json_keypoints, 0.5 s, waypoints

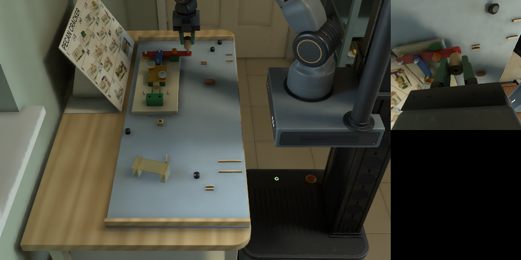R 457 -256 110, -1 -1 -100, -100 -1 1, 27. Base. Camera 375 1151 1025, 3 -71 -70, -100 -2 -2
{"arm": {"points": [457.4, -255.7, 230.0, 480.1, -256.1, 109.9, 433.3, -256.6, 110.1]}, "base": [0.0, 0.0, 0.000]}

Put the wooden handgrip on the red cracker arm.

{"arm": {"points": [457.4, -255.7, 207.6, 467.0, -256.3, 87.6, 446.6, -256.5, 87.7]}}
